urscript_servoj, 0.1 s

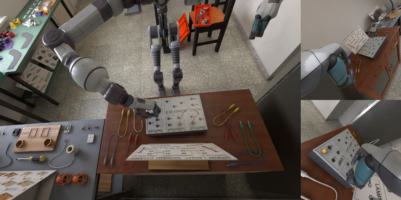R joints 109 53 -97 102 107 -38 -64, 736 -131 83, 35 8 -93, -8 100 6, 7, tips 24 38 133, 26 78 135, 9 54 93. L joints -13 74 63 137 94 -69 5, 479 383 321, 16 -8 -98, -85 50 -17, 8, tips 24 -38 133, 26 -78 135, 9 -54 93. Torso joints 463. Base. Camera 1030 -27 799, -49 -12 -86, 3 99 -16
servoj([1.8998, 0.9219, -1.6967, 1.7798, 1.8695, -0.6709, -1.1175]) # right
rq_move(239) # right
set_thumb([0.024, 0.038, 0.133]) # right
set_index([0.026, 0.078, 0.135]) # right
set_middle([0.009, 0.054, 0.093]) # right
servoj([-0.2346, 1.2876, 1.1021, 2.3863, 1.6372, -1.1980, 0.0882]) # left
rq_move(238) # left
set_thumb([0.024, -0.038, 0.133]) # left
set_index([0.026, -0.078, 0.135]) # left
set_middle([0.009, -0.054, 0.093]) # left
set_torso([0.463])
set_base([0.000, 0.000, 0.0000])

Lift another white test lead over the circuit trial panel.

servoj([1.8891, 0.9132, -1.6598, 1.6322, 2.0345, -0.9009, -1.2222]) # right
rq_move(238) # right
servoj([-0.2350, 1.2889, 1.1014, 2.3862, 1.6368, -1.1977, 0.0891]) # left
set_thumb([0.024, -0.039, 0.133]) # left
set_middle([0.009, -0.055, 0.093]) # left
set_base([0.000, 0.000, -0.0002])
